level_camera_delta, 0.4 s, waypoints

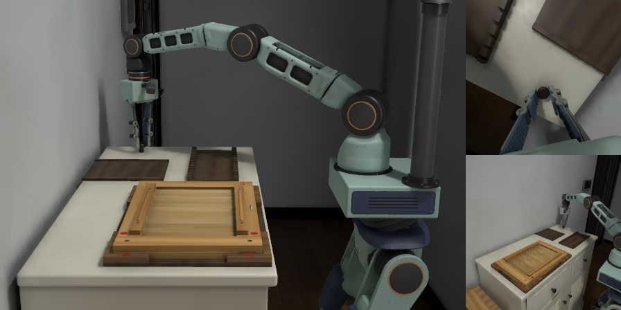R -271 451 1917, 0 100 0, -69 0 -72, 28. Base. Camera 480, 0 25 97, 100 -1 0

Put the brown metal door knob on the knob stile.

R500498500500500500488 B500500500
